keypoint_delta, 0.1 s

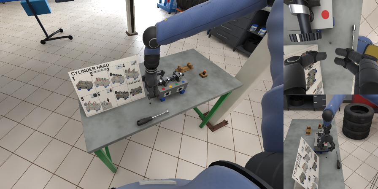R 49 602 530, 1 100 0, 31 -1 -95, 21, tips 0 -23 158, 15 21 160, -15 21 160. Base. Head -12 49. Camera 1540, 0 76 65, 100 0 0

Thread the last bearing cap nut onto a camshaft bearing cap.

R503558500495499505498500497t500500500i500500500m500500500 B500500500
